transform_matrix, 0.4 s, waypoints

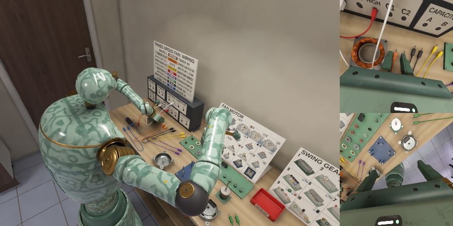R 401 -401 311, 0 1 -100, -47 -88 -1, 110. L 560 153 65, 64 0 -77, 1 -100 1, 22. Base. Camera -72 -697 932, 51 61 -60, 79 -62 4
right matrix: 0.880 -0.475 -0.001 0.401 -0.475 -0.880 0.008 -0.401 -0.005 -0.007 -1.000 0.311; gripper: 0.110
left matrix: 0.771 0.009 0.637 0.560 0.012 -1.000 -0.001 0.153 0.637 0.008 -0.771 0.065; gripper: 0.022
base: 0.000 0.000 0.000

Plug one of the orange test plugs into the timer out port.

left matrix: 0.767 0.009 0.641 0.562 0.013 -1.000 -0.001 0.151 0.641 0.009 -0.767 0.016
